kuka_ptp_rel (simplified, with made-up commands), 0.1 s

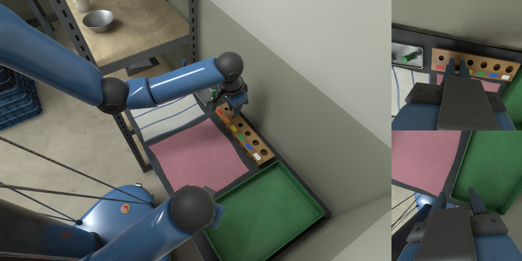R joints -7 -8 125 8 -103 -29, 413 -143 88, 22 17 -96, 63 -78 1, 56. L joints -10 27 77 -5 -91 19, 640 134 72, 24 4 -97, 16 -99 0, 14. Torso joints 691. Base. Camera 340 -272 695, 19 51 -84, 93 -37 -1

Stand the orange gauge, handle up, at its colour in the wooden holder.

L: PTP_REL {A1 0.00, A2 -0.02, A3 -0.41, A4 0.00, A5 0.43, A6 0.03}
L: GRIP(7.2)
